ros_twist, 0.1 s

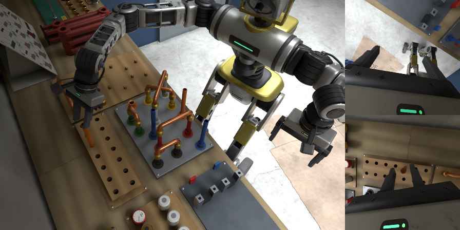R 641 -231 990, 40 3 -91, 7 -100 0, 36. L 320 310 1043, 0 0 -100, 0 -100 0, 110. Base. Camera 827 283 1682, -46 -37 -81, -66 75 4

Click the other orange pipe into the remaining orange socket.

right_twist: {linear: {x: -0.004, y: 0.004, z: -0.085}, angular: {x: 0.00, y: 0.00, z: 0.00}}
right_gripper: {position: 0.036}
left_twist: {linear: {x: 0.000, y: 0.000, z: 0.000}, angular: {x: 0.00, y: 0.00, z: 0.00}}
left_gripper: {position: 0.110}
cmd_vel: {linear: {x: 0.000, y: 0.000}, angular: {z: 0.00}}
